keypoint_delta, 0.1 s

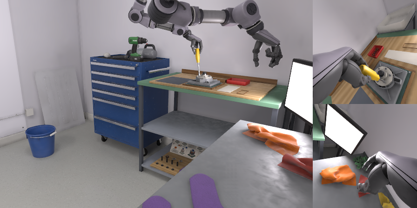R 441 124 1007, 0 100 0, 100 0 -3, 41, tips 15 19 124, 23 75 126, 5 75 125, -11 40 66, -27 38 59. L 297 148 1820, 14 99 0, -91 13 -40, 19, tips 15 -29 124, 22 -64 125, 5 -61 125, -12 -43 56, -28 -40 50. Base. Camera 1243, 0 29 96, 100 -1 0

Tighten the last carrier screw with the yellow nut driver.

R500500500495500501504500500t500500500i500500500m500501500r500500500l500500500 L500500500513499507486503495t506464484i498525489m500512494r500500500l500500500 B500500500
